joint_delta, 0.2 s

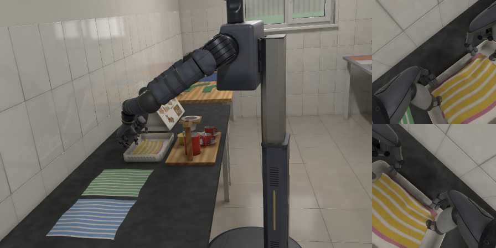R joints 72 17 -108 51 88 -42 22, 630 -114 71, -33 -1 -95, 90 30 -31, 33, tips 15 24 124, 24 70 125, 6 73 126, -10 40 66, -22 39 60. L joints 56 19 -79 65 51 -57 57, 601 58 76, -29 -19 -94, -95 -2 30, 33, tips 15 -23 124, 23 -70 125, 6 -71 125, -10 -40 66, -21 -39 60. Torso joints 843. Base. Camera -293 1540 706, 35 -88 -31, -94 -34 -8

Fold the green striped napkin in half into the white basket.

R529536481585442523586505t500496500i500503500m500501500r500500500l501500499 L504524497563456482548507t500503500i500496500m500497500r500500500l501500499 B500500500
